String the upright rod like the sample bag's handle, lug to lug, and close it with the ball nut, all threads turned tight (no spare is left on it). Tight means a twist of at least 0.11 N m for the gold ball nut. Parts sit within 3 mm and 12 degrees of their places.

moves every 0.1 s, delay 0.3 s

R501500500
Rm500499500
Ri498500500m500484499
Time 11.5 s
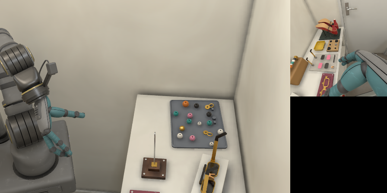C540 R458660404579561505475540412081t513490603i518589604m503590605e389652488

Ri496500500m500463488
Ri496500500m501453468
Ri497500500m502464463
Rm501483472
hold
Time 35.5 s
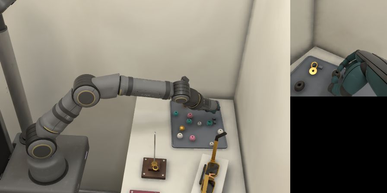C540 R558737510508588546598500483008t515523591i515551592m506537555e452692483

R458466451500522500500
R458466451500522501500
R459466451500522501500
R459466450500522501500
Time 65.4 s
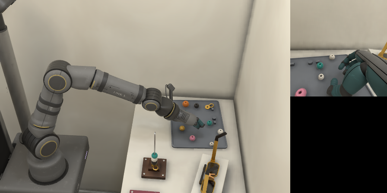C540 R547739496536580548580500441016t514519591i514559592m505537562e433680486

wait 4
R499499499
hold
hold
R500499499
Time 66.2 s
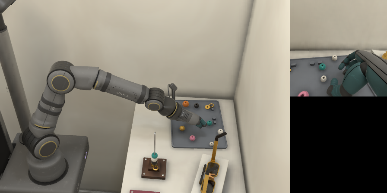C540 R547739496535580549581500441016t514519591i514559592m505537562e433680487

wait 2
R504504505
R508509510
R513516516
R514521518
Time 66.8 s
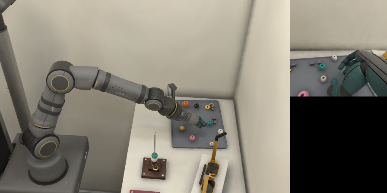C540 R547739496536580549581500441016t514519591i514559592m505537562e433680487

R512523515
R508522511
R505515505
hold
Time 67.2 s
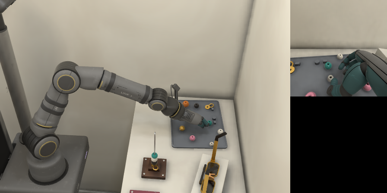C540 R551744501535580548581500441016t514519591i514559592m505537562e437683489

R501503500
hold
hold
hold
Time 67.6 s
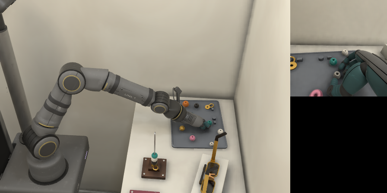C540 R552749503535580549581500441016t514519591i514559592m505537562e440685491

Rt500503500i500497500
Rt500509500i500495500
Rt500511500i501495500
Ri501495500
Rt501500500i501495500
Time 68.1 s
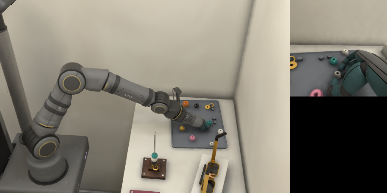C540 R552749503535580549581500441014t514521591i514557592m505537562e440685491

Rt500493499i500499499
Rt500496498i500497498m500500499
Rt500501498i501496497m500500497
R500498499t500506498i501493498
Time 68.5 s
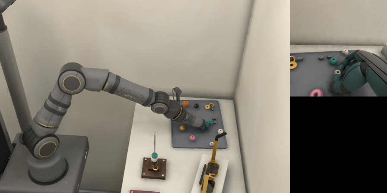C540 R552749503536580549581500441005t515528591i515552592m505537562e440685491

R500491499i501495498m500500497
R499481498500501500500i501495499m500500497
R496466495500503500500t501505498i501495498
R493453491500505500500i501494498m500500497
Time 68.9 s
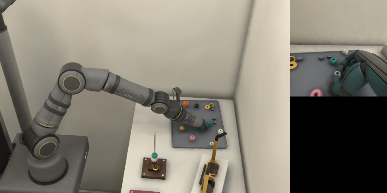C540 R552749503535580549581500441005t514526590i515549591m505537559e440685491

R488441485500508500500t501506498
R484435481500510500500m500500498
R480432477500512500500i501494497m500500498
R479431475500512500500
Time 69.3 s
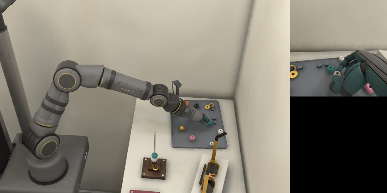C540 R551739502537580547579500438004t515526590i516549591m506537556e437683492

R479431474500513500500
R478433473500513500500m500501498e479492490
R473441468500513500500
R468452464500513500500
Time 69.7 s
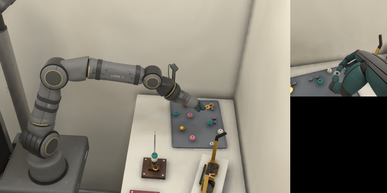C540 R544715494543580542570500428004t515526590i516549592m506537554e426678489

R469471464500511500500e477489439
R475489468500509501500e487494422
R481498472500507500500e492500425
R483501474499506500500e492504443
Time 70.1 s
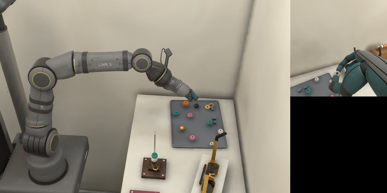C540 R537699485548580536560500420005t515526590i516549592m506538552e420676485

R477501470499507499500e485507454
R470502463499508499500e477509457
R464502457500509499500e471511458
R461503454500510500500e468513462
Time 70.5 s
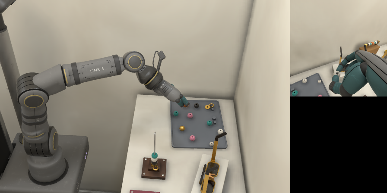C540 R529698475551580532553500415005t515526590i516549592m506538552e415675460

R461503454500510500500e467514467
R462504455500510500500e467515472
R469507462500508500500
R477511472500506501500
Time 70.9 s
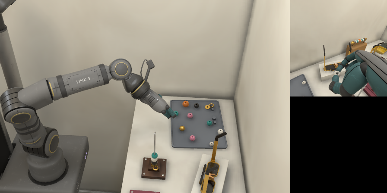C540 R517699461554580527544500410005t515526590i516549592m506538552e406679447

R486510484
hold
R498503497
hold
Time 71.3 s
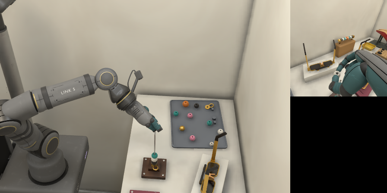C540 R509701451556579523537500407005t515526590i516549592m506538552e399682442

hold
hold
hold
hold
hold
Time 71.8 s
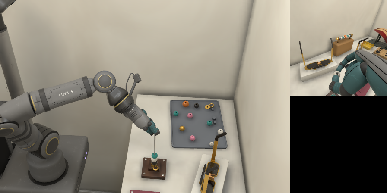C540 R508702450556580522536500407005t515526590i516549592m506538552e397683441

R501501500
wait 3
R501504499
R500509499
R500516498
R500522499
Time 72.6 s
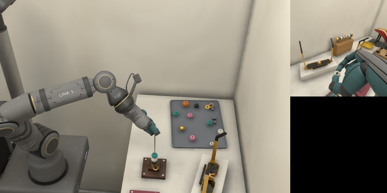C540 R508703450556580522536500407005t515526590i516549592m506538552e397683441

R501532499e496502498
R501542500e497501498
R501550500e498500500
R500552500e499499503
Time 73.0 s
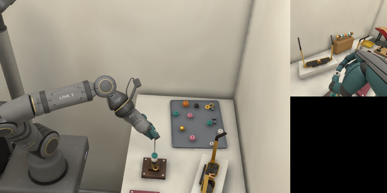C540 R508708449556580522536500407005t515526590i516549592m506538552e396683441

R500545500e500498505
R500535500500500500500e501497505
R500521500e501498503
Ri501493496
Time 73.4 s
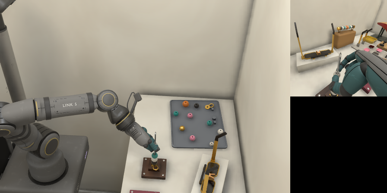C540 R508725450556580522536500407005t515526590i516549592m506538552e395683441

hold
hold
hold
Rt500504499i500495497
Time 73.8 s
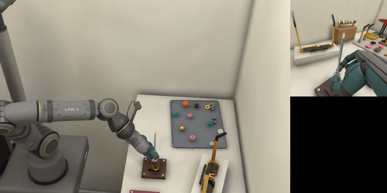C540 R508730450556580522536500407005t515526590i516549592m506538552e396683442

Rt500501499i500498499
Rt500499500i500501500
Rt500499500
Rt500498500i500502500
Rt500497500i500503500
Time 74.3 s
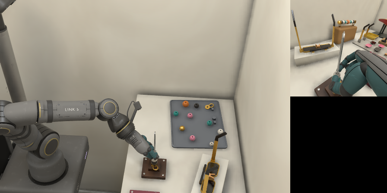C540 R508730450556580522536500407005t515526590i516549592m506538552e396683442

Rt500494501i500507500m500500502
Rt499490500i499512500m500499505
Rt499492501i498511500
Rt499495500m500500505
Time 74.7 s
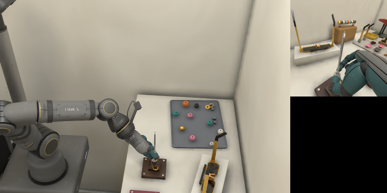C540 R508730450556580522536500407008t515524590i516551592m506538552e396683442

Rm500500505
hold
Rm500499503
hold
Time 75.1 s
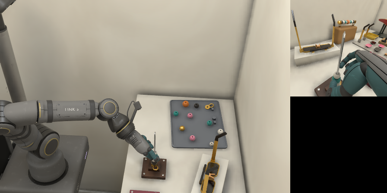C540 R508730450556580522536500407023t514515591i514563592m506537557e396683442

R499500499
R494497497i499500500
R486494496
R475492501500498500500
R468493511500496499500
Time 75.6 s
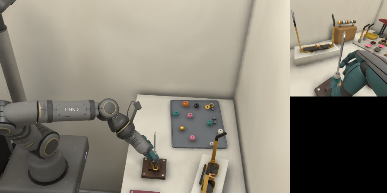C540 R508730450556580522536500407023t514514591i514564592m506536562e396683442

R475499530501492498500e479517486
R488505548502489498500e496506492
R508510558502487498500e517492502
R523511562502486498500e532481514
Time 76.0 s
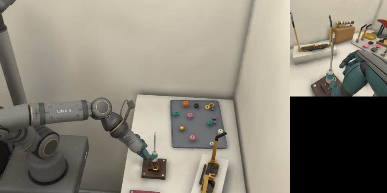C540 R502728450556580523538500407023t514514591i513564592m506536562e389687439

R533511562502486498500e540475524
R537511561502486498500e543474532
R539511561503486497500
R539510561503486497500
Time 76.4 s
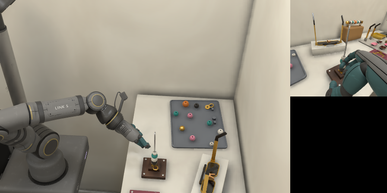C540 R501730466555578531549500413023t514514591i513564592m506536562e391686439

R540510561503486497500
R539510561502486497500
R540510560502486497500
R539510560502486497500
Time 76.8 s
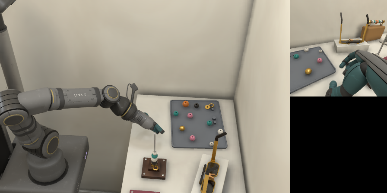C540 R513733486551576541561501421023t514514591i513564592m506536562e404678450

R538509557502487497500
R535507552502488497500
R530506542502490497500
R523505531502493498500
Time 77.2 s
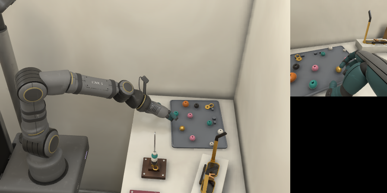C540 R524737505546574550572501431023t514514591i513564592m506536562e415674472

R515503518
R508501508501498499500
hold
hold
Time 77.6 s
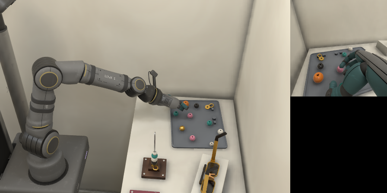C540 R534739521542571556580500440023t514514591i513564592m506536562e424678488

hold
R500500499
hold
R502501502
R507504508
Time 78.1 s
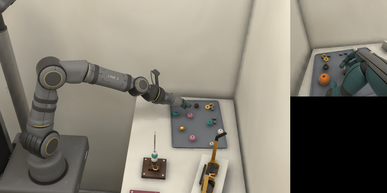C540 R536739523542571557581500441023t514514591i513564592m506536562e424678489

R512509514
R515516519
R515520518
R511521513
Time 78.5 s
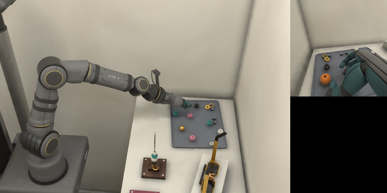C540 R537740525542571557581500441023t514514591i513564592m506536562e426679491

R507517508
hold
hold
hold
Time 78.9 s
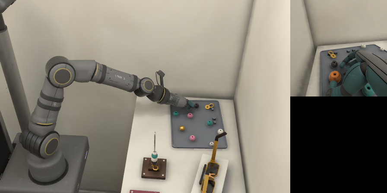C540 R541747530541571557581500441023t514514591i513564592m506536562e430683498

hold
Rt500503500i501497500
Rt501509500i501495500
Rt501510500i501495500
Ri500495500
Rt499500499i500495500
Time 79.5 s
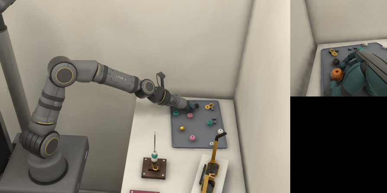C540 R541748530542571557581500441022t514515591i514563592m506536562e431684499

Rt499494499i500499499
Rt499497499i500497499
Rt500502499i500496498m500500497
R500499499t501506499i501493498
